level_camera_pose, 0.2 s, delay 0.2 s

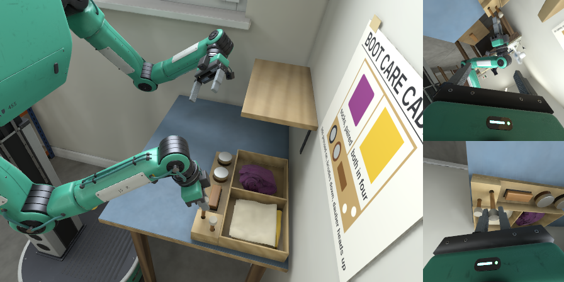R 22 609 418, 39 92 3, -11 2 99, 22. L 3 400 668, -24 42 -88, 60 -65 -47, 100. Base. Camera 731, 5 66 75, 100 -7 0
R506652355539592503489502599022 L501600417476542412560435453100 B500500500

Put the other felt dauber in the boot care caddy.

R506655354539592503489502599000
